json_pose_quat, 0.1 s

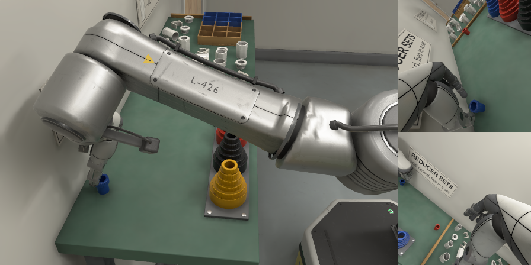R 557 -44 315, 0 0 -100, 100 0 0, 104, tips 9 -10 133, 25 112 135, 7 113 135, -11 113 131. L 807 299 55, 27 0 -96, 1 100 0, 19, tips 15 -26 134, 17 -75 135, 7 -47 80, -11 -44 71. Camera 632 741 469, 2 -79 -61, -100 -2 0
{"right": {"position": [0.557, -0.044, 0.315], "rotation": [0.000, 0.707, 0.707, -0.001], "gripper": 0.104, "thumb": [0.009, -0.010, 0.133], "index": [0.025, 0.112, 0.135], "middle": [0.007, 0.113, 0.135], "ring": [-0.011, 0.113, 0.131]}, "left": {"position": [0.807, 0.299, 0.055], "rotation": [0.138, 0.006, 0.990, -0.001], "gripper": 0.019, "thumb": [0.015, -0.026, 0.134], "index": [0.017, -0.075, 0.135], "middle": [0.007, -0.047, 0.080], "ring": [-0.011, -0.044, 0.071]}}

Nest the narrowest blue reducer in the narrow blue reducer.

{"right": {"position": [0.558, -0.045, 0.314]}, "left": {"position": [0.808, 0.299, 0.048], "rotation": [0.139, 0.005, 0.990, 0.000], "thumb": [0.014, -0.026, 0.134]}}
